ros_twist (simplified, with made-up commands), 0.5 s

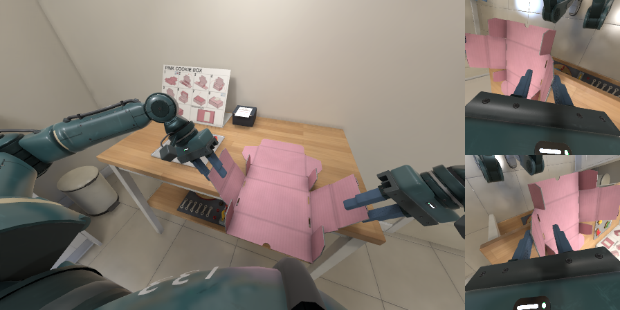R 373 -179 130, 2 55 -84, 1 84 55, 41. L 373 165 130, -1 -55 -84, 1 84 -55, 40. Base. Head 19 40. Camera 110 27 446, 73 24 -64, 32 -95 0

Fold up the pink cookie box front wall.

right_twist: {linear: {x: -0.001, y: -0.039, z: -0.020}, angular: {x: 0.00, y: 0.00, z: 0.00}}
right_gripper: {position: 0.041}
left_twist: {linear: {x: -0.001, y: 0.040, z: -0.021}, angular: {x: 0.00, y: 0.00, z: 0.00}}
left_gripper: {position: 0.040}
cmd_vel: {linear: {x: 0.000, y: 0.000}, angular: {z: 0.000}}
head: {pan: 0.00, tilt: 0.00}
